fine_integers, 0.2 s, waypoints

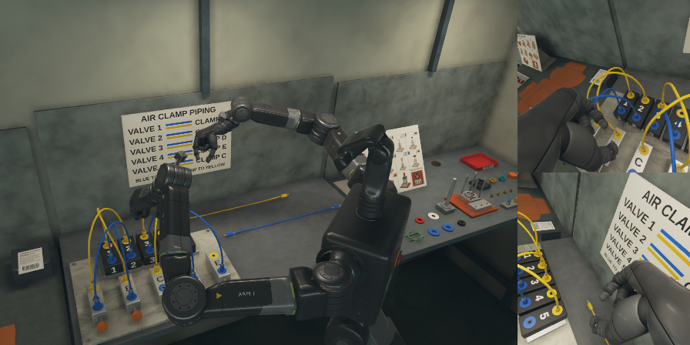R 620 -184 334, -2 32 -95, 100 6 0, 13, tips 15 27 124, 15 67 126, 6 43 74, -10 40 66, -21 39 59. L 570 168 332, 8 -29 -95, -96 -27 0, 13, tips 15 -28 125, 15 -67 125, 6 -44 74, -10 -40 66, -22 -40 59. Base. Camera -130 971 1110, 36 -78 -52, -89 -45 5
62016,-18367,33369,-19763,-21038,-3322,1285,1509,2718,12419,1531,6692,12554,586,4315,7375,-1000,4014,6581,-2144,3868,5927,57044,16817,33209,23355,-17729,3578,1257,1545,-2775,12456,1529,-6692,12530,642,-4371,7377,-993,-3973,6614,-2166,-3959,5907,0,0,0

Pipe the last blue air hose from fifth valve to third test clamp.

61724,-18632,33817,-19986,-21159,-3025,1292,1571,2759,12432,1500,6684,12552,573,4325,7397,-1005,4031,6588,-2112,3840,5924,57183,16829,33675,23417,-17880,3350,1201,1553,-2747,12386,1470,-6695,12529,637,-4382,7399,-995,-3976,6544,-2162,-3967,5886,-14,-12,-2
